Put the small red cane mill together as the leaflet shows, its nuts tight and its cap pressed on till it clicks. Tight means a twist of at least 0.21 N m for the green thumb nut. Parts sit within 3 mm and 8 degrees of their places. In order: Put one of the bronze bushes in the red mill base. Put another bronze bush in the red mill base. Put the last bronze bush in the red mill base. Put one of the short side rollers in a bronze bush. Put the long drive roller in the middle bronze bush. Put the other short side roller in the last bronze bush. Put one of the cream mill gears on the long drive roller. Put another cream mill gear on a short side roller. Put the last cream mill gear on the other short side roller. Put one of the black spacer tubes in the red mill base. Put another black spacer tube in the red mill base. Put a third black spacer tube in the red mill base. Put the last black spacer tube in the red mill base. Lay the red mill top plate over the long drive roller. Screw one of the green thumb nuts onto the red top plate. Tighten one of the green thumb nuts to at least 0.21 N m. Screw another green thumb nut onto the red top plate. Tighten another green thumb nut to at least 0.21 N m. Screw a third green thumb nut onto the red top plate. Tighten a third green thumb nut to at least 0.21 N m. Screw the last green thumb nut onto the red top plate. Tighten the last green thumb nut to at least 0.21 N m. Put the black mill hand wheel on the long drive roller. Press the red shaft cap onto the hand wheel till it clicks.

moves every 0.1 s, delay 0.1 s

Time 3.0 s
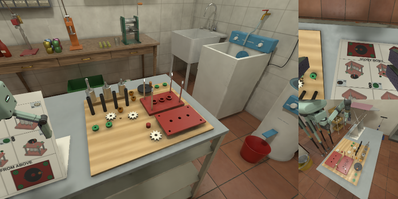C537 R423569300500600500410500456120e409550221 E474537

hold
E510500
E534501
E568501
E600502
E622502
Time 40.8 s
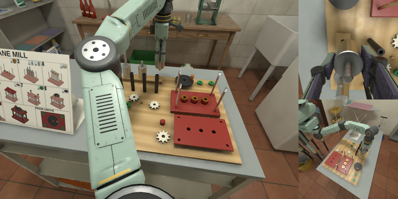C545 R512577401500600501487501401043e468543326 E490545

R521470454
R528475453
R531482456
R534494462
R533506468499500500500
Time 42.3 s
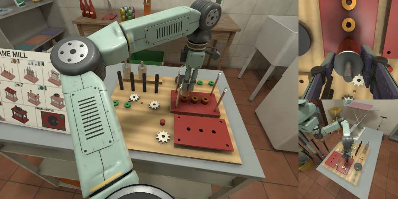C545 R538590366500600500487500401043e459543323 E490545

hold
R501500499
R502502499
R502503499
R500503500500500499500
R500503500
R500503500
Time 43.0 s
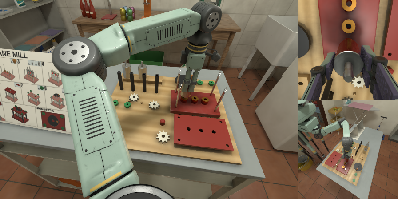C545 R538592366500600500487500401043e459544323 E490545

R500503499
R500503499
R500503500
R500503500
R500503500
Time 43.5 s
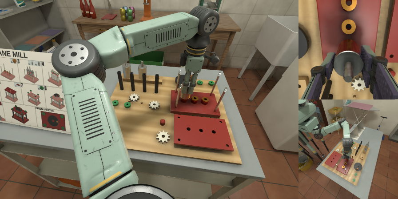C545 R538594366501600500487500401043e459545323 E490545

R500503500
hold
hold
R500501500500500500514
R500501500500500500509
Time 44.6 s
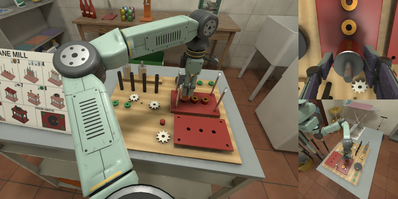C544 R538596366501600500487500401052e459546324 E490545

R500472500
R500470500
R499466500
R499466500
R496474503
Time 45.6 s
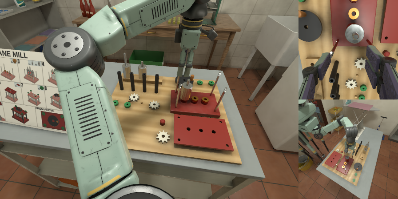C544 R529575372500600500487500401060e459538320 E490545

R453508532
R453508532
R455509531
R455510531
R455510531
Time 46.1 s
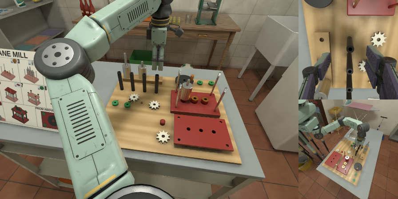C544 R506579388500600500487500401060e453544320 E490545

R455510531
R455510531
R455510532
R457511530
R461511528
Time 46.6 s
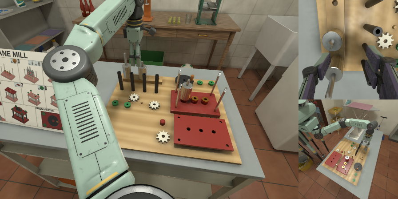C544 R482584404501600500487500401060e454548322 E490545

R470511522
R481510515
R491506507
hold
hold
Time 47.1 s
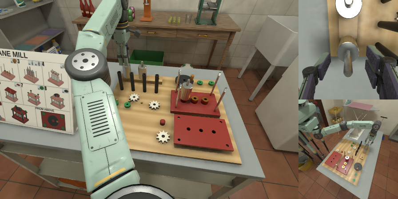C544 R468589414500600500487500401060e461552327 E490545

hold
hold
R501506500
R501513500
R501520500
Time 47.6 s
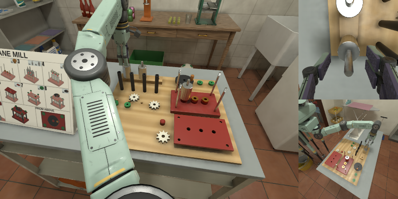C544 R468590414500600500487500401060e460552327 E490545

R501523500
R500520500
R500515500
R500507500
R500503500
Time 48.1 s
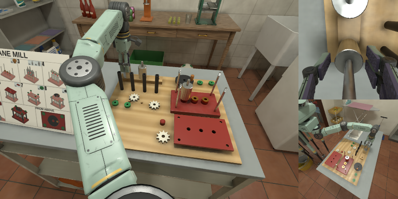C544 R469599414500600500487500401060e456557326 E490545

hold
R500500500500500500473
hold
hold
hold
hold
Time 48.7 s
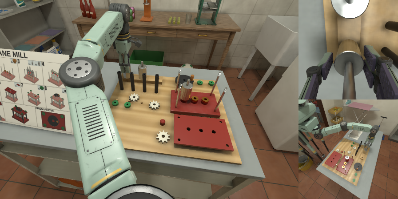C544 R469600414500600500487500401048e455557326 E490545

hold
hold
hold
hold
hold
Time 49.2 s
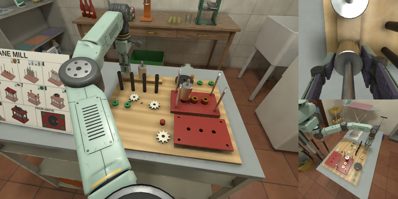C544 R469600414500600500487500401043e455557326 E490545

R500492501
R500483501
R501473500
R502468498
R507458495
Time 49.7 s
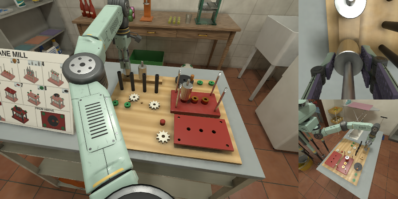C545 R469593414500600500487500401043e458555327 E490545

R514452491
R526451485
R533459480
R540467475
R542475473
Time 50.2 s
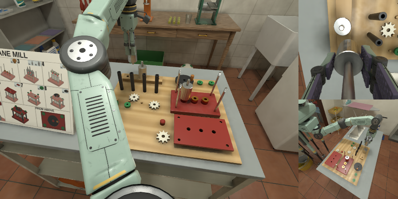C545 R480572407500600501487501401043e463544325 E490545

R546479471
R547481471
R548483470
R548484471
R548486471
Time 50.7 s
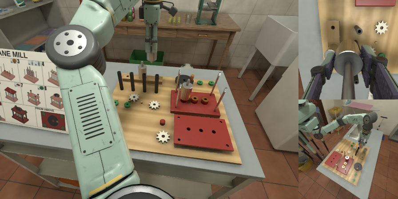C545 R504562392499600501487501401043e461537320 E490545

R549488470
R549490470
R549493470e516490499
R548497471e516492500
R548503471e516495502
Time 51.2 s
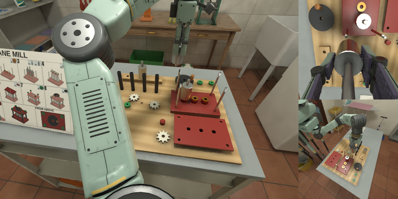C545 R529558377499600501487500401043e467532320 E490545

R545511473e514499505
R538520476e510504506
R529531482e504510507
R518540489e498514508
R508547495e492518508
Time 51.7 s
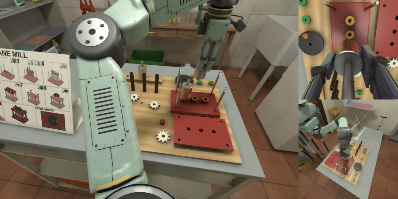C544 R548568365499600501487501401043e473532322 E490545

R502547499e490519508
R499538501e491517506
R499526500e494511504
R500512500e498505502
Re499501500
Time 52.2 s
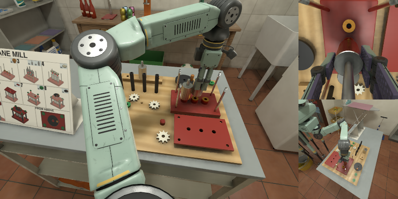C545 R550589364500600500487500401043e469541326 E490545

hold
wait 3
R499499499
R499501499
R500503500
R500504500
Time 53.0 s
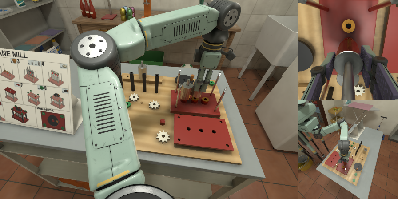C545 R550589364500600500487500401043e469542326 E490545

R500505500
R500504500
R500504500
R500504499
R500504499
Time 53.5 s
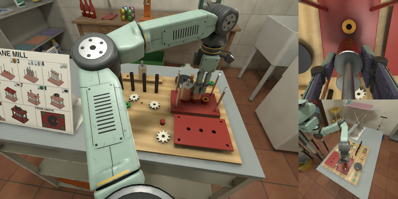C545 R550593364500600500487500401043e468543326 E490545

R499503500
R499502500
hold
hold
R500500500500500500515
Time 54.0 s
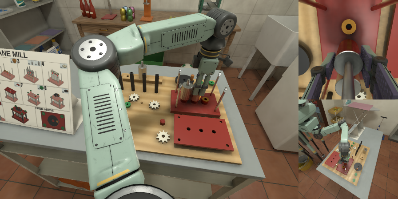C545 R550595364500600500487500401043e468544327 E490545

R500500500500500500509
hold
hold
hold
hold
R500491500
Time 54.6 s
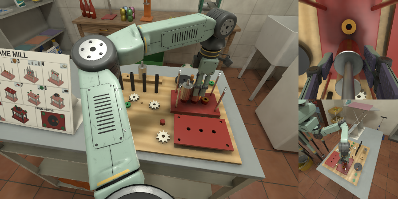C544 R550595364500600500487500401052e468544327 E490545

R500481500
R500471500
R500466500500500500508
R497458503
R492452506
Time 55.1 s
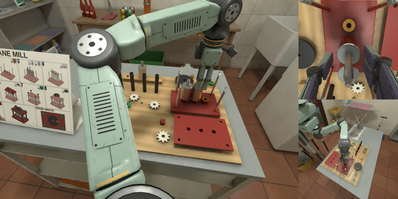C544 R549584365500600500487500401052e470540325 E490545

R484455512
R477464517
R469478525
R462490530
R458503533
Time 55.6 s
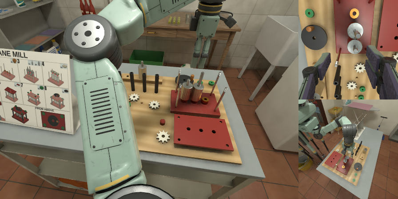C544 R540564372500600500487500401060e471533322 E490545

R457511533
R457518533
R459521532
R460525531
R460526531
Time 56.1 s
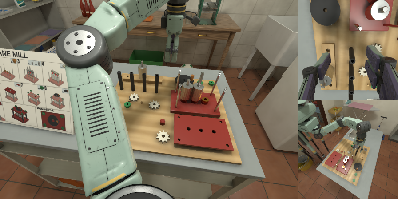C544 R519570388500600500487500401060e464539323 E490545

R460526531
R460525531
R462525530
R465524527
R473518521
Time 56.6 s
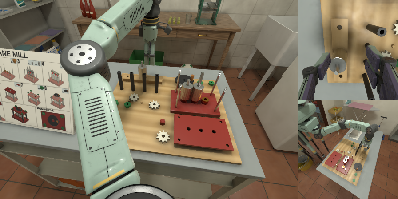C544 R498583404500600500487500401060e462547326 E490545

R481512515
R492505507
hold
R500500501
hold
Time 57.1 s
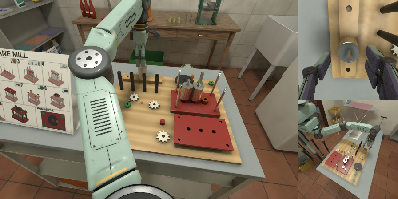C544 R489589411500600500487500401060e463551327 E490545

hold
R501507500
R500514500
R500522500
R500523500
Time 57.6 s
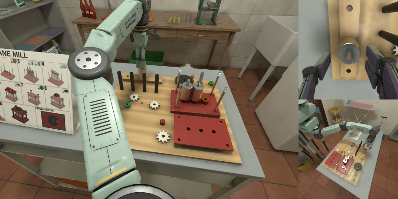C544 R489592411500600500487500401060e462552328 E490545

R500520500
R500515500
R500507500
hold
hold
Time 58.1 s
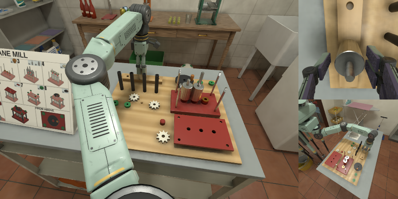C544 R490600411500600500487500401060e459556327 E490545

R500500500500500500473
hold
hold
hold
hold
hold
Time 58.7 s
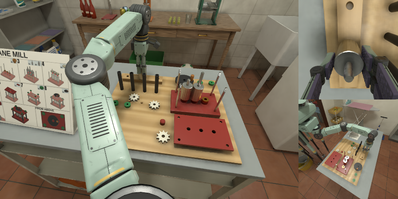C544 R489600411500600500487500401043e459556327 E490545

hold
hold
hold
hold
R500492500
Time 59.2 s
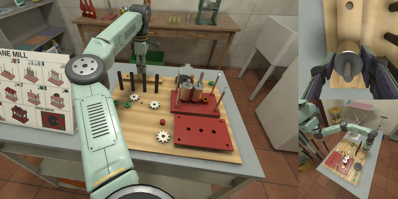C544 R489600411500600500487500401043e459556327 E490545

R500484500
R501477500
R505476500
R515479502500500500500
R528481504
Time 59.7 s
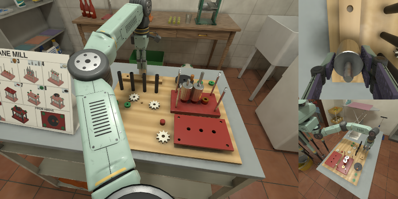C545 R491593411500600500487500401043e462553328 E490545

R542481505
R550480503
R555481500
R557480496
R556481490
